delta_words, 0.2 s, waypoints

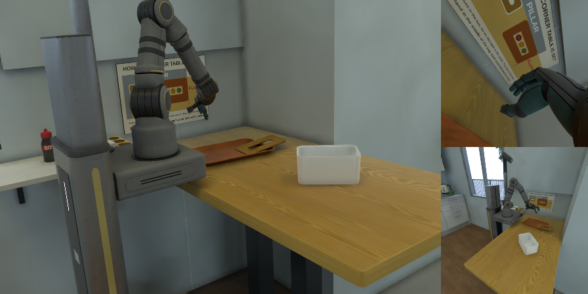R -84 320 1670, 12 86 49, -35 -42 83, 30, tips 13 18 105, 17 61 106, 4 60 105. Base. Camera 414, -2 26 96, 100 6 0

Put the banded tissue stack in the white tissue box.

R left 56 up 4 near 10 tipnear 2 ccw 14 tipright 3 open 1t500499500i500500500m500500500 B500500500
